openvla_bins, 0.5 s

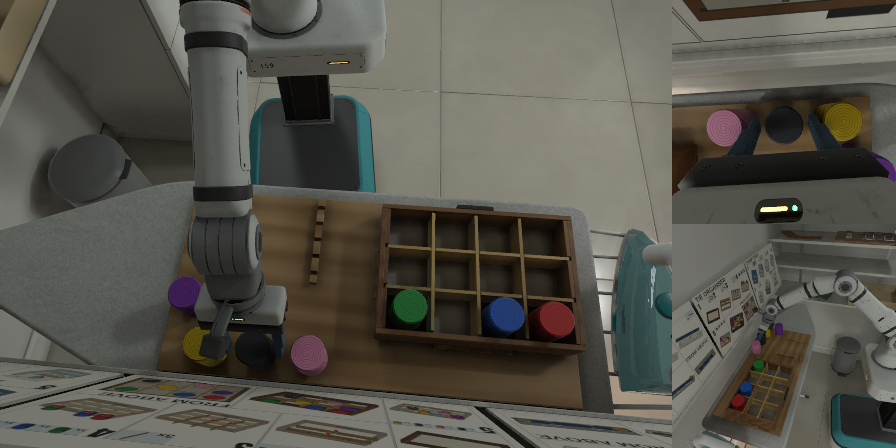R -122 179 681, 1 71 71, -100 -5 5, 68. Base. Camera 1649, -3 -39 -92

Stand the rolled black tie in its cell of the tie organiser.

128 127 126 128 128 128 104 128 128 128
